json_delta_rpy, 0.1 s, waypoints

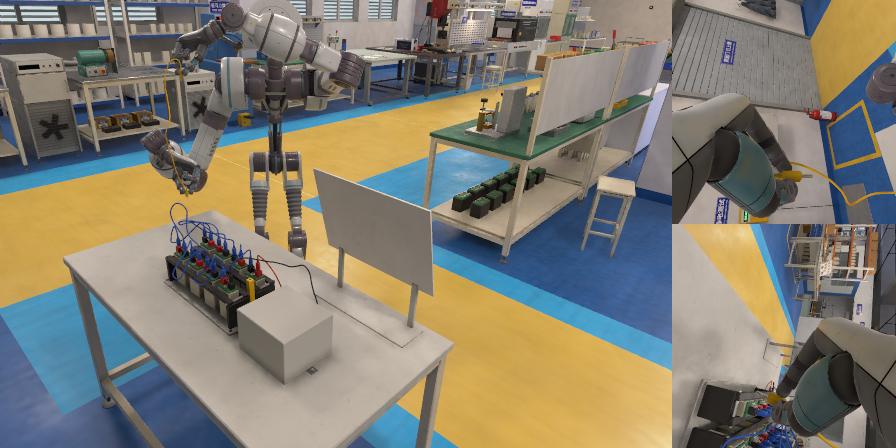R 606 -359 245, 84 5 -54, -6 100 0, 0, tips 21 44 153, 24 72 155, 9 55 79. L 599 -335 678, 58 -38 -72, 46 88 -9, 0, tips 22 -42 152, 24 -69 155, 9 -56 78. Base. Camera 2305 -80 920, -88 15 -44, 16 99 3

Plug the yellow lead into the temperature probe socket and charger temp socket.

{"right": {"position": {"x": 0.2, "y": 0.2, "z": 0.6}, "rotation": {"roll": 0.2, "pitch": 0.0, "yaw": 0.0}, "grip": 0.01, "thumb": {"thumb_x": -0.1, "thumb_y": -1.5, "thumb_z": 0.1}, "index": {"index_x": 0.2, "index_y": 0.8, "index_z": 0.0}, "middle": {"middle_x": 0.0, "middle_y": -0.8, "middle_z": 0.6}}, "left": {"position": {"x": -0.1, "y": 0.0, "z": 0.2}, "rotation": {"roll": -0.2, "pitch": -0.2, "yaw": -0.3}, "thumb": {"thumb_x": 2.5, "thumb_y": -10.8, "thumb_z": -3.0}, "index": {"index_x": 2.0, "index_y": 10.7, "index_z": -4.2}, "middle": {"middle_x": 0.0, "middle_y": 0.0, "middle_z": -0.1}}, "base": {"forward": 0.1, "left": 0.0, "turn_left": 0.0}}
